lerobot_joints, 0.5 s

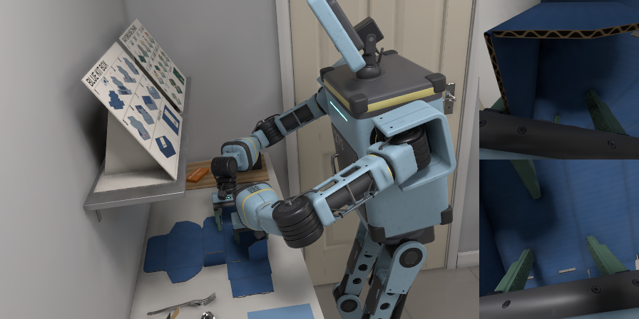R joints 63 27 -69 89 68 -80 -34, 458 -80 888, 0 26 -97, 100 -1 0, 80. L joints 82 24 -100 97 -99 57 -17, 399 11 888, -2 -35 -94, 100 0 -2, 83. Torso joints 515. Base. Camera 457 1231 1759, -4 -90 -43, -99 9 -11
{"right_j1.pos": 63.2, "right_j2.pos": 26.8, "right_j3.pos": -69.2, "right_j4.pos": 89.4, "right_j5.pos": 67.8, "right_j6.pos": -80.0, "right_j7.pos": -33.9, "right_grip.pos": 73, "left_j1.pos": 82.2, "left_j2.pos": 24.4, "left_j3.pos": -100.1, "left_j4.pos": 97.4, "left_j5.pos": -99.4, "left_j6.pos": 56.7, "left_j7.pos": -16.6, "left_grip.pos": 75, "t1.pos": 515.3, "forward.pos": 0.0, "left.pos": 0.0, "turn_left.pos": 0.0}

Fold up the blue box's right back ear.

{"right_j1.pos": 65.1, "right_j2.pos": 27.4, "right_j3.pos": -66.7, "right_j4.pos": 88.4, "right_j5.pos": 67.3, "right_j6.pos": -85.0, "right_j7.pos": -19.8, "right_grip.pos": 4, "left_j1.pos": 81.5, "left_j2.pos": 23.9, "left_j3.pos": -100.4, "left_j4.pos": 96.1, "left_j5.pos": -99.2, "left_j6.pos": 56.3, "left_j7.pos": -17.5, "left_grip.pos": 76, "t1.pos": 514.7, "forward.pos": 0.1, "left.pos": -0.1, "turn_left.pos": 0.0}
